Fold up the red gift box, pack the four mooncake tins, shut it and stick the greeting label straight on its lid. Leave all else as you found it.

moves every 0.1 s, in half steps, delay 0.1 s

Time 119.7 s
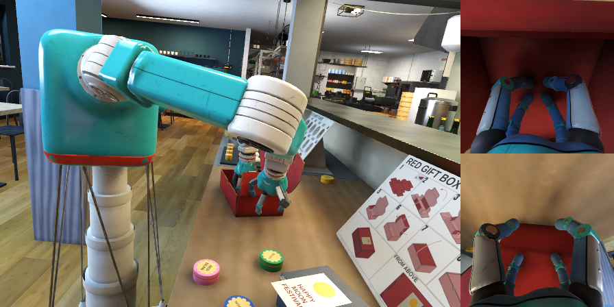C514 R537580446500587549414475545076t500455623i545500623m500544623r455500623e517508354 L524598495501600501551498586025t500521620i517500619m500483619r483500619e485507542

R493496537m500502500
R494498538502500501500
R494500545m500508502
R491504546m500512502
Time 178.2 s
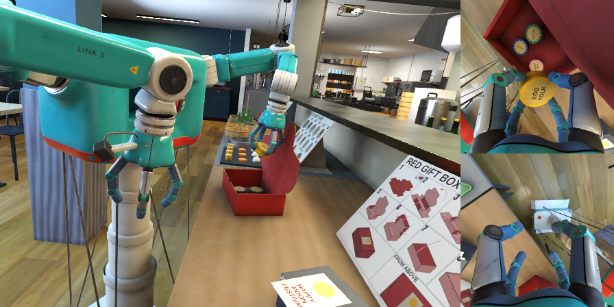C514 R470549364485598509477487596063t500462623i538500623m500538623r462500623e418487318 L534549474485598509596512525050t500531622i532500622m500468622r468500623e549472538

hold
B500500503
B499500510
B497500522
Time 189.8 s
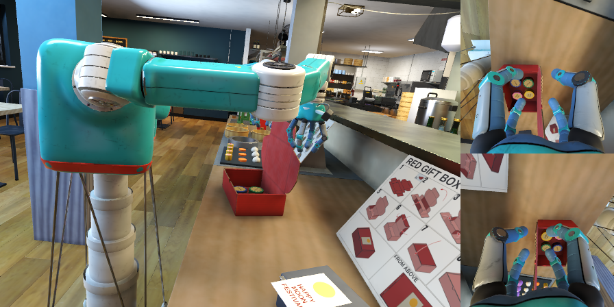C514 R558537446499600505416497554044t500471623i528500623m500528623r471500623e523499382 L539538534501600495555504583063t500538623i537500623m500462623r462500623e477498573

hold
hold
L497498498
hold
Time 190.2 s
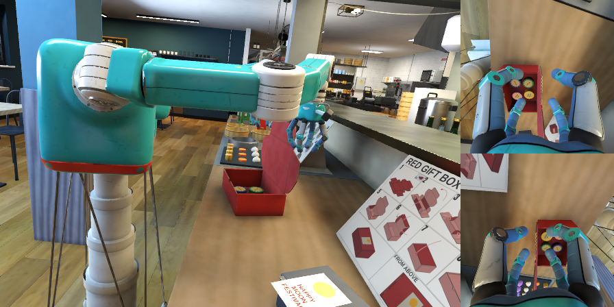C514 R558537446499600505416497554044t500471623i528500623m500528623r471500623e523499382 L539538534501600495555504584063t500538623i537500623m500462623r462500623e477498573

hold
R496512519499500502500t500502500i498500500m500498500r502500500 L499514484501502498500t500497500i497500500m500504500r503500500
R493528537t500504499i495500499m500495499r506500499 L501532471501504496500t500489500i489500500m500512500r511500500
R493540530500500503500t500502500i499500500m500499500r502500500 L504542478t500493499i489500499m500512498r512500498
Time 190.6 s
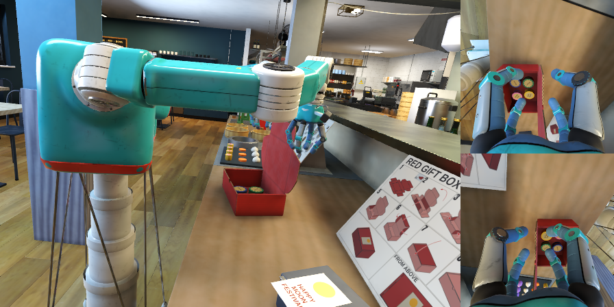C514 R558539449498600504416496554042t500472623i528500623m500528623r472500623e523500384 L539541531502600495556503583060t500536623i536500623m500463623r464500623e477499572

R495546514t500505499i494500498m500494498r507500498 L501546488t500499500i499500500m500502500r502500500
R496548505t500499501i501500501m500501501r498500501 L499546494t500496500i497500500m500504500r503500500
R497542500e500516497 L498540499t500488497i485500495m500516495r515500495
R497524500i503500501r497500501 L499524502t500498501i498500501m500503501r502500501
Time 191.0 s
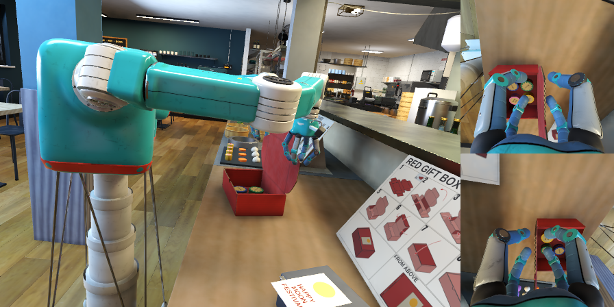C514 R557550452497600505416495555036t500475623i525500622m500525623r476500623e523506387 L540551529503600495556503583045t500529623i529500622m500471623r471500623e478504571

R498504499t500499500 Lt500496499i494500499m500507498r507500498
Lt500503501i505500502m500494502r495500502
Lt500501501i503500501
hold
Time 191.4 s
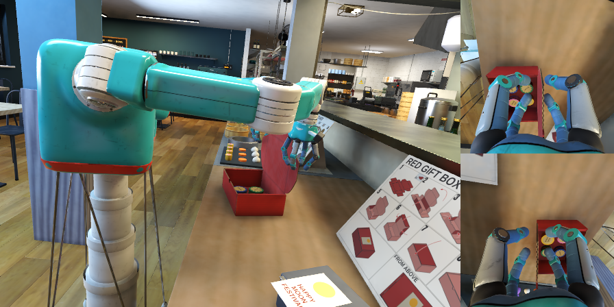C514 R557552452497600505416495555040t500473623i527500623m500526623r474500623e523506386 L540554529503600495556502583035t500525622i524500622m500477622r477500622e478506571

Li502500501
hold
hold
R498496499
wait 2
Rt500505500i496500500m500495500r504500500 Lt500495500i496500500m500504500r503500500
R498498499i495500500m500494500r505500500 Li495500500r504500500
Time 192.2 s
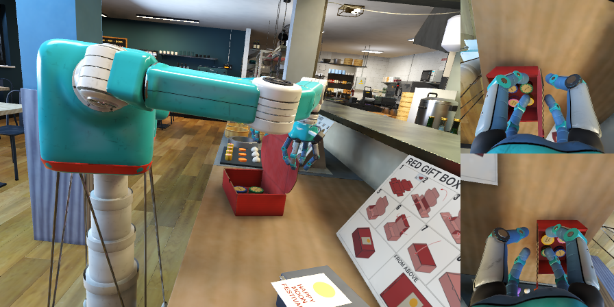C514 R557552452497600505416495555040t500473623i527500623m500526623r474500623e523506386 L540554529503600495556502583039t500527623i527500623m500474623r474500623e478506571

Rt500505500i495500500r505500500 Lt500495500i495500500m500504500
Rt500505500i495500500m500494500r505500500 Lt500495500i495500500m500504500r504500500
Rt500505500i495500500m500494500r505500500 Lt500495500i495500500m500504500r504500500
Rt500505500i495500500m500494500r505500500 Lt500495500i495500500m500504500r504500500
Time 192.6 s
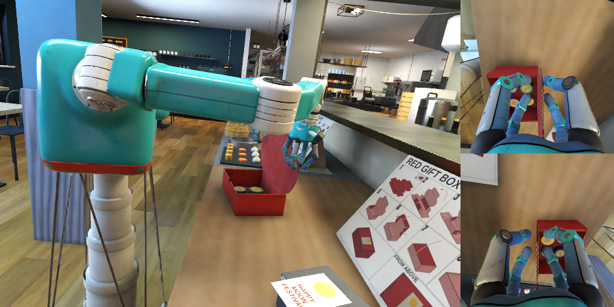C514 R557552452497600505416495555028t500479623i522500623m500521624r479500623e523506386 L540554529503600495556502583030t500521623i522500623m500478623r478500623e478506571

Rt500505500i495500500m500494500r506500500 Lt500494500i495500500m500505500r504500500
Rt500505500i495500500m500494500r506500500 Lt500494500i495500500r504500501
Rt500505500i495500500m500494500r506500500 Lt500499499i495500500m500505500r504500500
Rt500505500i495500500m500493499r506500500 Lt500501499i494500500m500505500r505500500
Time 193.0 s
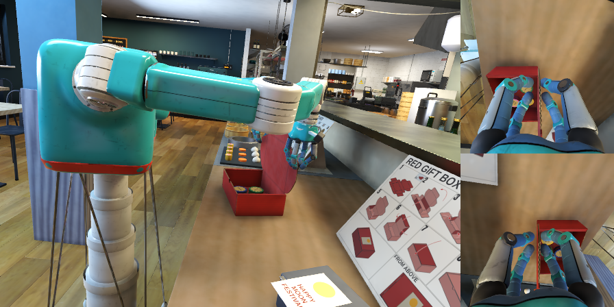C514 R557552452497600505416495555016t500485623i516500623m500514624r485500624e523506386 L540554529503600495556502583019t500515624i516500623m500483623r482500623e478506571

Rt500505500i494500500m500498499r506500500 Li494500500m500505500r506500500
Rt500505500i494500500r506500500 Li494500500m500505500r503500500
Rt500501499i494500499r506500499 Li494500499m500505500r500500499
Rt500501499i498500499m500497499r504500499 Li494500499m500505500
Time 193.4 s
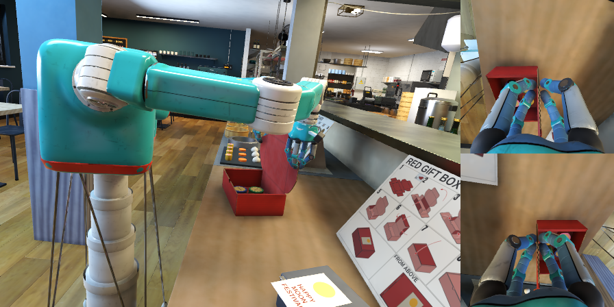C514 R557552452497600505416495555008t500491624i511500624m500512624r491500624e523506386 L540554529503600495556502583015t500516623i510500624m500488623r486500624e478506571

Rt500505497i492500496m500490496r508500496 Li494500500m500505500
Rt500510495i487500492m500485492r514500491 Li495500500m500506500
Rt500513493i482500489m500482489r518500488 Lm500506499
Rm500483490 Lt500496498i493500495m500508495r506500497
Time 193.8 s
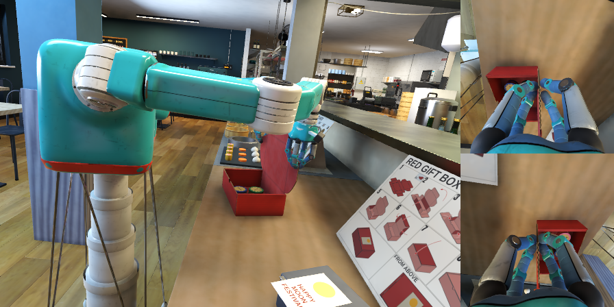C514 R557552452497600505416495555005t500492623i509500623m500510623r492500624e523506386 L540554529503600495556502583011t500516623i506500625m500491624r484500623e478506571

Rt500511494i484500490 Lt500493497i487500492m500512492r511500495
Rm500484491 Lt500496498i491500494m500508494r507500497
Lt500497499i490500494m500509495r507500497
Lt500496498i488500492m500511493r508500496
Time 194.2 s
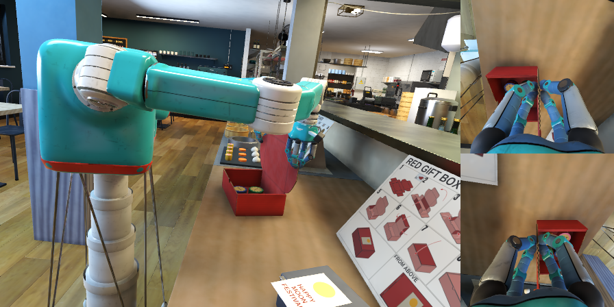C514 R557552452497600505416495555003t500493623i509500623m500509623r493500623e523506386 L540554529503600495556502583006t500513621i506500624m500493623r487500622e478506571

R496496499500504500500 L496496499500498500500i487500492r509500496
R490496500498520499500 L492496497501482498500
R483496500498536499500 L485496494501464498500
R480496500500544500500 L482496491498456499500t500496498
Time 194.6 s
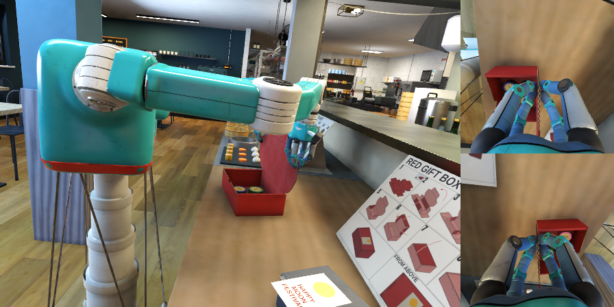C514 R556552452498600504420496560003t500493623i508500623m500509623r493500623e523506386 L540554529503600496551502586005t500512621i506500623m500493623r488500621e477506572

R479496502500546500500 L481496488498454499500t500495497i486500491m500513492r509500495
R478498503500548500500 L481496488498452499500t500493497i484500490m500514491r510500495
R478498506500550500500 L482496487498452499500t500492496i483500489m500516490r511500494
R477496508501550498500i486500491 L485496484497452498500e498498503
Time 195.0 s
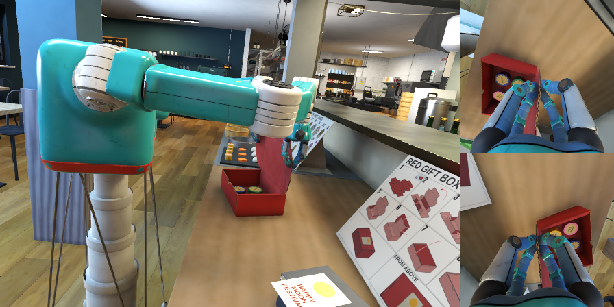C514 R552552452500600504445496584004t500492623i508500622m500509623r493500623e523508384 L536554528504600497518502598006t500513621i505500623m500493623r490500621e476507574

R478496509501548498500 L483496482497452498500r510500495
R479496512501548498500 L484496481498452496500
R478498513501548498500 L484498481500452497500r510501495
R476498512502548497500 L484498478499452494500r510501494
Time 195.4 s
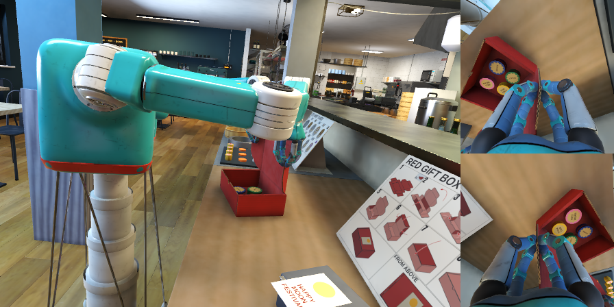C514 R548552454502600503479497598003t500492623i508500622m500509623r493500623e523509384 L533554525507600498482503598005t500512621i505500623m500493623r490500621e475507574

R475498514504548495500 L484500478499452492500
R474500515503548492500 L484500478497452490500
R475500517503548492500 L485502476497452490500
R476502515506548492500e501500506 L485502476497452490500
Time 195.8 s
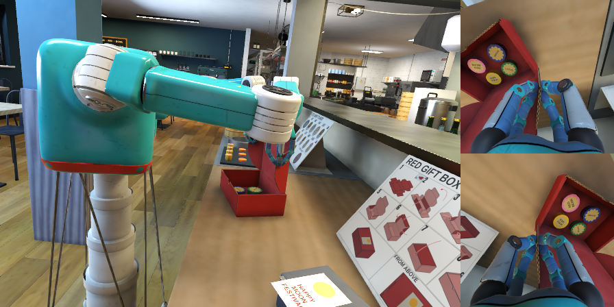C514 R544553456508600503516495599003t500492623i508500622m500509623r493500623e523510384 L529554521511599500448506585005t500512621i505500623m500493623r490500621e475509574

R476502515507546490500e501500506 L486504475497454490500r510501494
R475504517507546490500e499510512 L486504475496454489500r510501494
R474506518508544486500i486499492r517499489 L485506476496456485500r510502494
R469514512511538478500 L480514477498462476500r510502494
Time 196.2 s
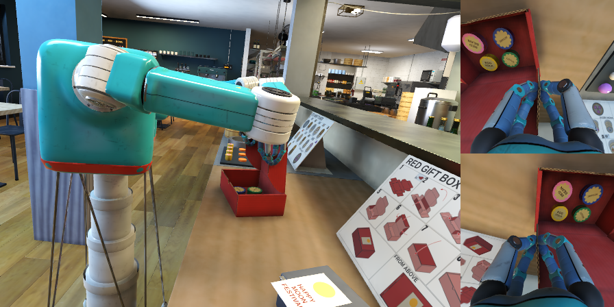C514 R539554460516599504549489587003t500492623i508500622m500509623r493500623e523511386 L527555516517598503422512562005t500512621i505500623m500493623r490500621e476511573

R461524506513528470500 L470524480499472467500r510502494
R458532499513514460500 L464532485504486458500r510502494
R459536495511504456500 L463538490506496455500r510502495
R463536493509500457500 L466538492508500456500r510502495e483536510
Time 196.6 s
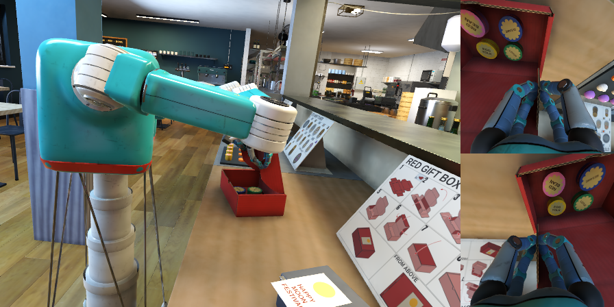C514 R532559461539592507561469573003t500492623i508500622m500509623r493500623e522516386 L521560512539592509416531544004t500511621i505500623m500493623r490500621e474517574

R469532495507498463500 L472534494506500462500r510502495
R481518498504498478500t500511493i486499492r517499489 L484522498504500478500r510502494
R492504501i486499492r517499489 Lr510502494
Ri486499492r517499489 Lr510502494
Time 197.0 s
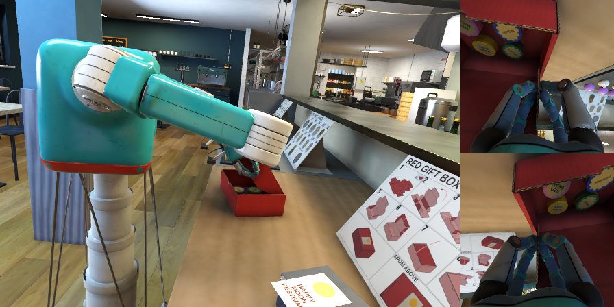C514 R526565460561578512550450570003t500492623i508500623m500508623r493500623e521522386 L516566510561578513427550545004t500511621i505500623m500493623r490500621e471524575

Ri486499492r517499489 Lr510502495
Rt500508495i489499494m500489493r513499492 Lr510502495
Rt500503498i496500498m500496498r505500497 Lr510502495
Rt500499500i501500500m500501500r499500500 Lr510502495
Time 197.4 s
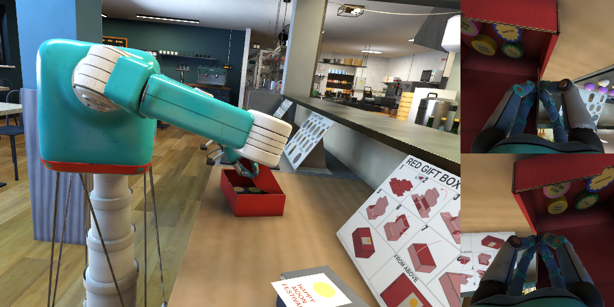C514 R526566460562578512550449570003t500492623i508500623m500508623r493500623e521523386 L516566510562578513427551545004t500511621i505500623m500493623r490500621e471524575

Rt500498500i502500500m500502500r498500500 Lr510502495
Rt500497500i503500500m500503500r497500500 Lr510502495
Rt500496500i504500500m500504500r496500500 Lr510502494
Rt500487500i513500500m500512500r486500499 Lr510503494
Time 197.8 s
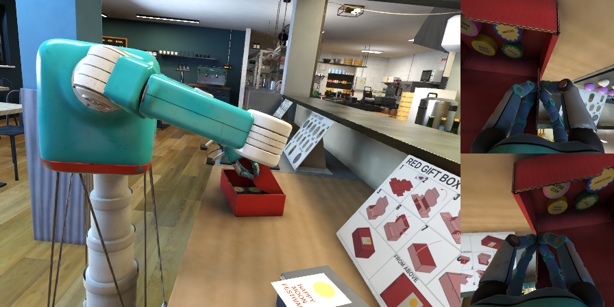C514 R526565460562578512550450571008t500490623i510500623m500511623r490500624e521523386 L516567510562578513427551545004t500511621i505500623m500493623r490500621e471524575

Rt500481499i516500500m500515500r480500498 Lr510503494
Rt500481498i513500500r480500497 Lr510503495
Rt500487498r490500499 Lr510503495
R497494498t500498500r498500501 Lr510503495
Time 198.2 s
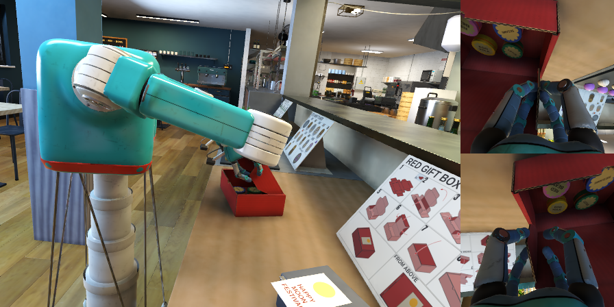C514 R526565460562578512550450571038t500472622i524500623m500523623r473500622e521522386 L516567510562578513427551545004t500511621i505500623m500493623r490500621e471524575

R481478496t500504501r503500501 Lt501493496r510503495
R467462491t500506501r503500501e507468510 Lt501493496r510503495
R470460480493494502500t500504501e513446500 Lt501493496r510503495
R482468467484484508500e511446476 Lt501493496r510503495
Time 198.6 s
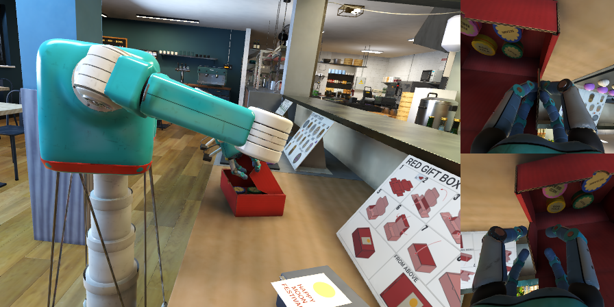C514 R523561459562578512550450571042t500471622i527500623m500527623r472500623e521519388 L516567510562578513427551545004t500511621i505500623m500493623r490500621e471524575

R501480446474468515500r501500500 Lr509503495
R517486430467454521500 L500498500r509503495
R525480433468446523500 Lr509503495
R531466451470444523500 Lr510503495
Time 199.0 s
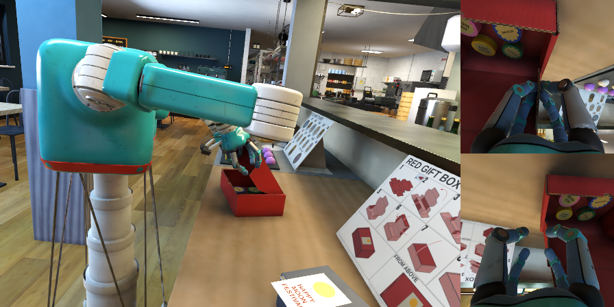C514 R522557448551586510535469588041t500473623i527500623m500527623r473500623e522508375 L516567510562578513427550546004t500511621i505500623m500493623r490500621e471524575

R539448474473440523500 Lr510503495
R544434495479436522500 Lt501493497r509503495
R546428505484434521500 Lt501493497i483500489r509503495
R544430511487436520500 Lt501493497r509503495
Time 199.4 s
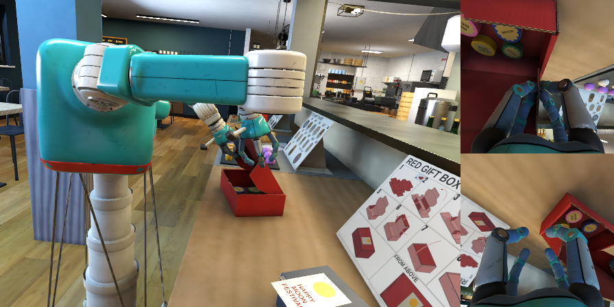C514 R530547442530595511495490599041t500473623i527500623m500527623r473500623e519495363 L516567510561578513427550546004t500511621i505500623m500493623r490500621e471524575

R533442532488440516500 Lt501493496r509503495
R520460560487444510500 Lt501493496r509503495
R507480585488454503500 Lt501493496r509503495
R496494602488462499500 Lt501493496r509503495
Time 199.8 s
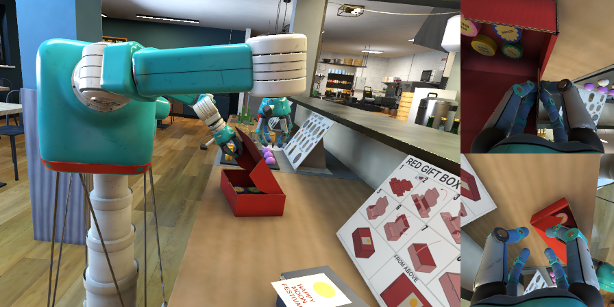C514 R537535449512599511452496588041t500473623i527500623m500527623r473500623e521489371 L516567510561578513427550546004t500511621i505500623m500493623r490500621e471524575

R492502608490466497500 Lt501493496r509503495
R490502610490468497500 Lt501493496r509504495
R489502609491470498500 Lt501493496r509504495
R490502604491470498500 Lt501493496i482500488r509504495
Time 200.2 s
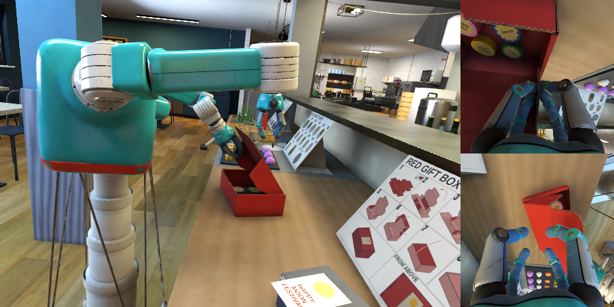C514 R536535472510599506430503571041t500473623i527500623m500527623r473500623e522489397 L516567510561578513427550546004t500511621i505500623m500493623r490500621e471524575

R493502587492474497500e473494597 Lt501493496r509504495
R495500566495480496500e474492573 Lt501493496r508504495
R497498535498490499500 Lt501493497r508504496
Lt501493497r508504496
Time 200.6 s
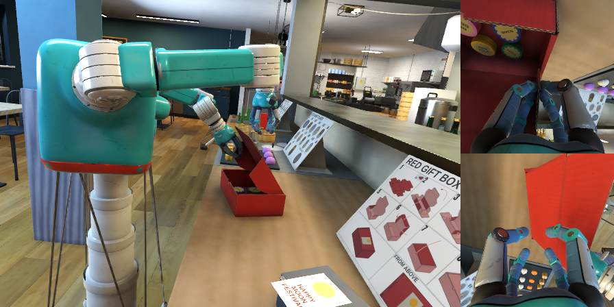C514 R534536492510599502417507556040t500473623i527500623m500527623r473500623e517488419 L516567511561578513427550546004t500511621i505500623m500493623r490500621e471524575

Lt501493496r508504496
R500498500 Lt501493496i483500489r508503496
Lt501493496r508503496
Lt501493496r508504496
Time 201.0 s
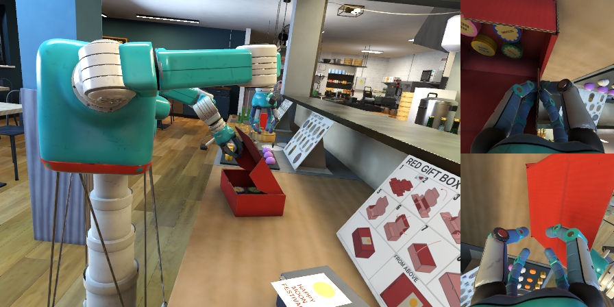C514 R534536493510599502417507555040t500473623i527500623m500527623r473500623e516488421 L516567510561578513427550546004t500511621i505500623m500493623r490500621e471524575

Rt500496500i505500500m500505500r496500500 Lt501495497i487500492m500512493r506503497
Rt500487500i513500500m500513500r487500500 Lt500498499i495500498m500504498r502501499
Rt500480500i521500500m500521500r479500500 Lt500501500i501500500m500499500r499500500
Rt500475500i526500500m500526500r474500500 Lt500502500i502500500m500498500r498500500
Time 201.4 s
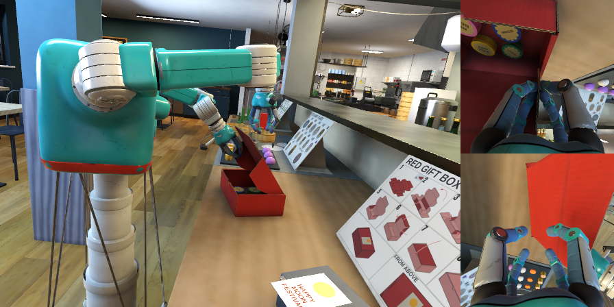C514 R534536493510599502417507555049t500469623i531500623m500531623r469500623e516488421 L516567510561578513427550546005t500512621i506500623m500493623r489500621e471524575

Rt500476500i528500500m500528500r472500500 Lt500503500i503500500m500497500r497500500
Rt500475500i528500500m500528500r472500500 Lt500504500i504500499m500496499r496500500
Lt500515501i518500499m500484500r486500501
Ri514500498m500511499 Li519500499m500483500r482500501
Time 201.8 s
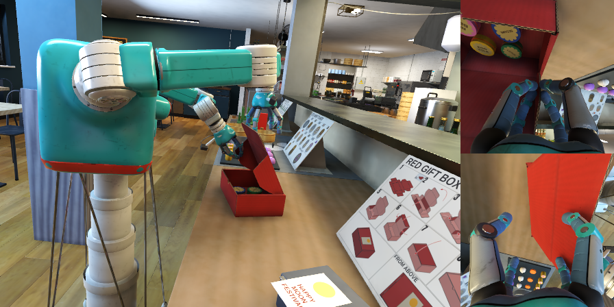C514 R534536493510599502417507555111t500438624i561500624m500562624r438500624e516488421 L516567511561578513426550546012t500515621i509500623m500490623r486500621e471524575

Rt500495500i508500498 Lt500509501i516500500r486500501
Rt500498500i504500499m500502499 Lr495500501
Ri503500499 Lt500500501
Rm500500499
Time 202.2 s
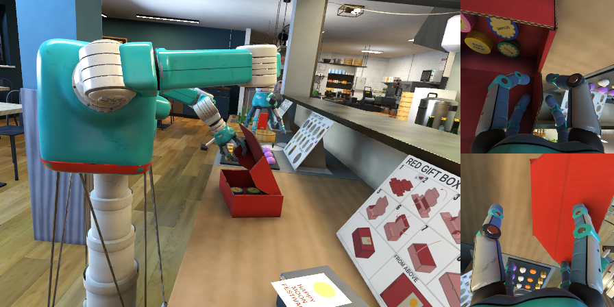C514 R534536493510599502417507555126t500427624i574500623m500573623r427500623e516488421 L516567511561578513427550546040t500527622i526500623m500474623r471500623e471524575

L496494499m500499500
Ri502500498 L481480496
L466464495500502500500
Ri501500499m500500501 L465460504505508504500
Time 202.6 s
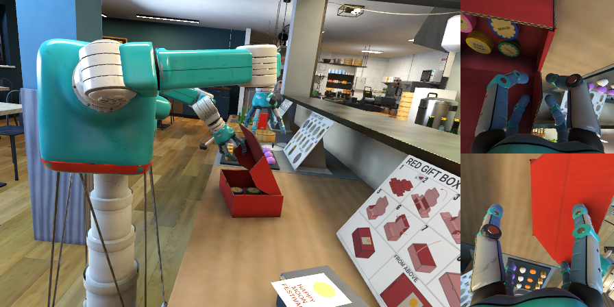C514 R534536493510599502417507555126t500428624i573500623m500573623r427500623e516488421 L514565510561578513427550546041t500527623i527500623m500473623r472500623e471523575

L470468520510514510500
L479478544516528522500
L487488565522542531500
L496494569525550533500
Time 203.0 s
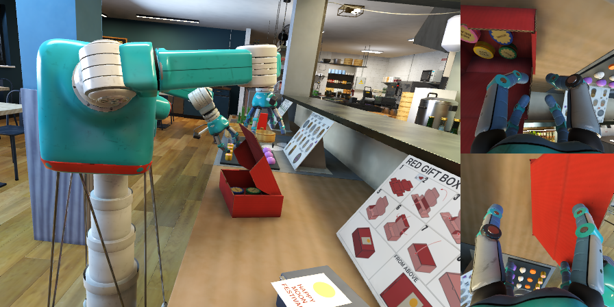C514 R534536493510599502417507555126t500428624i573500623m500573623r427500623e516488421 L508559515556582511429540558041t500527623i527500623m500472623r472500623e468516581

R497498498 L509496562525556531500
R492506497 L532504541521560528500
R485516496 L551510525519562524500
R481524496501500498500 L561512518516564522500
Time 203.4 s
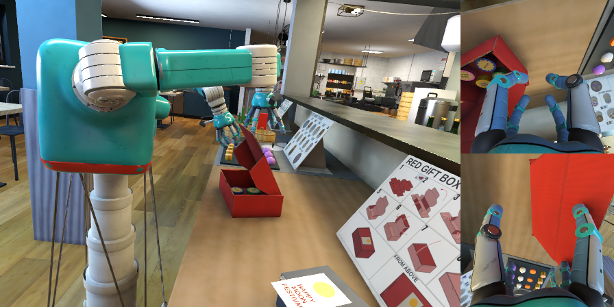C514 R533536493510599502417507555126t500428624i573500623m500573624r427500623e517488421 L511559528540592506454514588041t500527623i527500623m500472623r472500623e459505590

R478526493501500496500i500500499 L564512515513564520500
R470532493502500494500i499500500 L562512514511566518500
R465540494502500491500m500500499 L562512514511566516500
R465550494501500488500 L562512514509566514500
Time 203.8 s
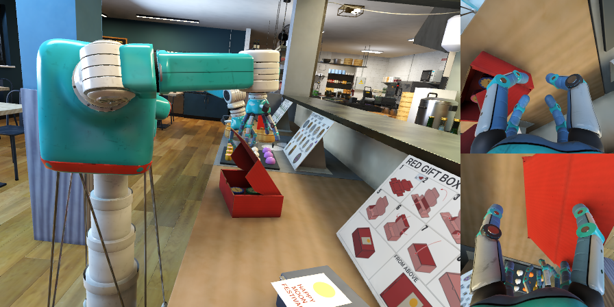C514 R529543492513599503417509555126t500428624i573500622m500573624r427500623e518491418 L524562531527596499500501600041t500527623i527500623m500472623r472500623e463503587

R465558494502500487500 L564512511506566515500
R466564492504500485500 L569520491503558512500
R468568493503498482500i500500501 L573526469501544508500
R472570494504498481500e498526506 L570530450502526504500
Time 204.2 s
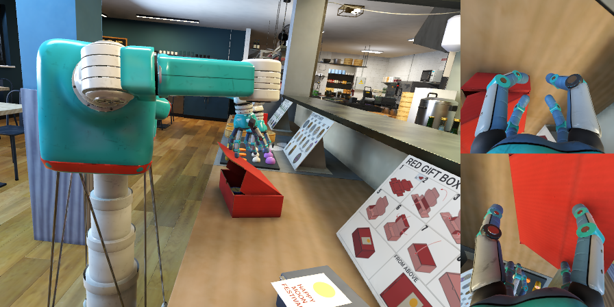C514 R522555491522597504418516556126t500428624i573500622m500573623r427500623e519497416 L539567532515599493546500589041t500527623i527500623m500472623r472500623e472505578

R475568494503500482500 L563534435
R466552492504500485500m500500501 L556538425
R456538492502500487500 L547542420
R459532492502500487500i499500500 L527542423
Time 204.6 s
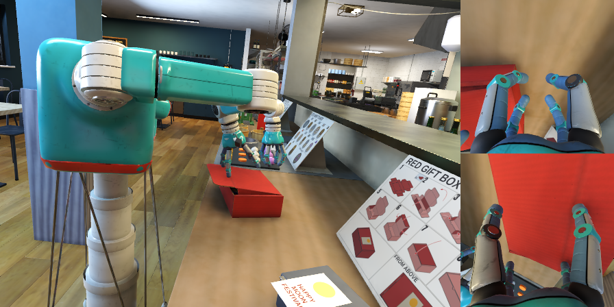C514 R516570489534594507421525556126t500428624i573500623m500573623r427500623e518503418 L553575518511599492556501583041t500527623i527500623m500472623r472500623e485511558

R470534493502500487500 L507542433
R485536496502500487500m500499500 L492534454500500497500
R496542499502500487500 L486520479e500506500
R491540496503500490500 L489508494
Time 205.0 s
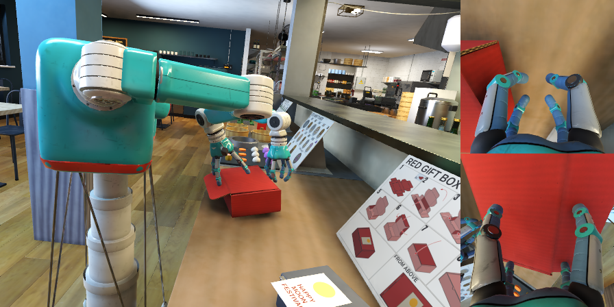C514 R509576488543590509423531556126t500428624i574500623m500574623r427500623e517506421 L556584503512599492556500583041t500527623i527500623m500472623r472500623e489517545

R479530492m500497501
R467516491i496500502m500496502
R462508491
R475502497i497500501m500497501
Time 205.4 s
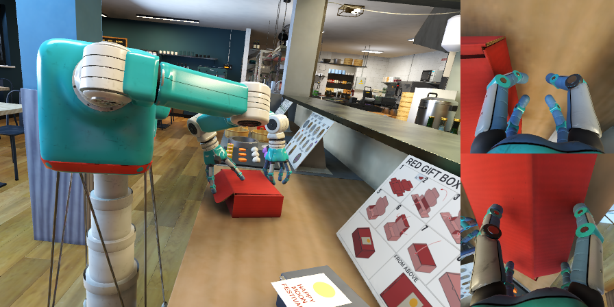C514 R504582487546588510424533556126t500427624i574500623m500573623r427500623e515511423 L555586503512599492556500583041t500527623i527500623m500472623r472500623e489517546

R493498500i497500501 L500498500
Ri499500500m500501500
Ri501500500
R497496498 L497496498
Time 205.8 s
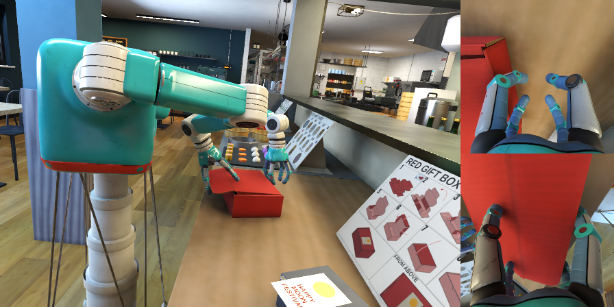C514 R501583486547588510425534557126t500427624i571500624m500571624r427500623e515512424 L555586503513599492556500583041t500527623i527500623m500472623r472500623e489517546

R482494491499500504500 L490494490
R468486483497500510500 L484492485
R469470485498500513500 L481496488
R482454491496500515500 L482500491
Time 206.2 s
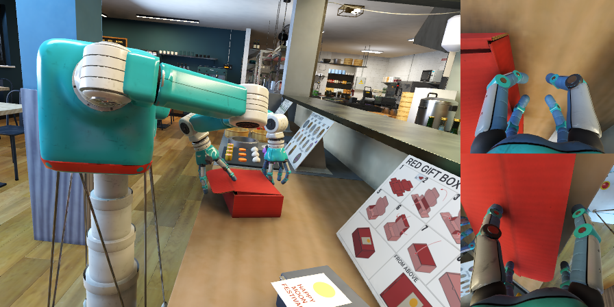C514 R497582484544590509423532556126t500427624i572500624m500573623r427500623e515512424 L553585501513599492556500583041t500527623i527500623m500472623r472500623e488516546

R492434497496500519500 L486502495
R500418500494500521500
R503414500496500519500e510450483
R504420501496500519500
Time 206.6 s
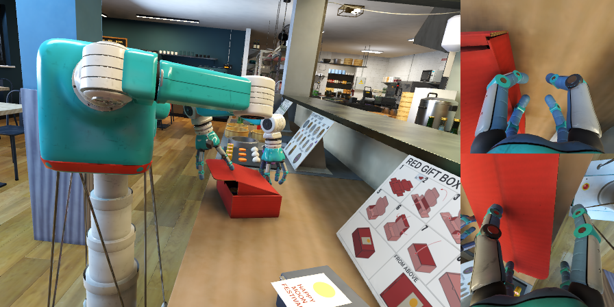C514 R495568483531595506420523555126t500427624i572500624m500573624r427500623e517505420 L551585500512599492556500583041t500527623i527500623m500473623r472500623e488517548

R515440504498500513500
R528466506 Lm500498501
R541486508
R549496511501500496500
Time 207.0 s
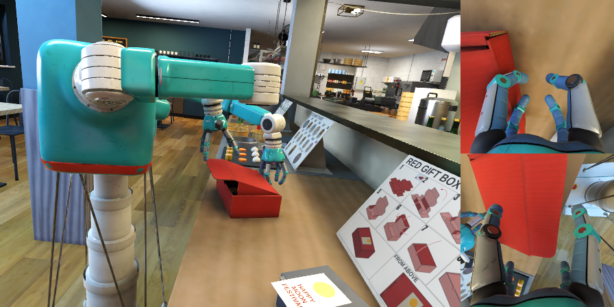C514 R499556484522598504418516555126t500427624i572500624m500573624r427500623e519498417 L551586500512599492556500583041t500527623i527500623m500473623r472500623e488517548

R550500510502500494500
R546506509502500494500
R526522505502500491500
R504536501503500490500 Lm500499500
